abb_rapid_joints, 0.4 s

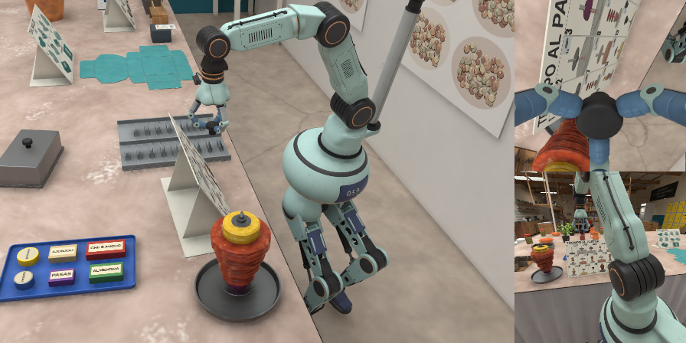R joints 100 27 74 10 81 -161, -77 -539 345, 1 0 -100, 50 86 1, 31, tips 0 -24 132, 20 11 132, -21 11 132. Torso joints 238. Base. Camera 983 -1213 1060, -64 52 -56, 59 80 6
MoveAbsJ [99.6,26.6,74.2,9.7,81.2,-161.0], vmax, fine, tool0;
g_MoveTo 31.1;
Set_thumb [0.0,-24.2,131.9];
Set_index [20.5,10.8,131.8];
Set_middle [-20.6,10.9,131.7];
Set_torso [237.6];
Set_base [0.0,0.0,0.0];

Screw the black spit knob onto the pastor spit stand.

MoveAbsJ [99.7,26.5,74.3,9.7,81.2,-161.0], vmax, fine, tool0;
g_MoveTo 16.1;
Set_thumb [0.0,-19.9,129.6];
Set_index [13.3,6.2,127.8];
Set_middle [-12.8,7.0,127.5];
Set_base [109.7,-36.7,0.1];
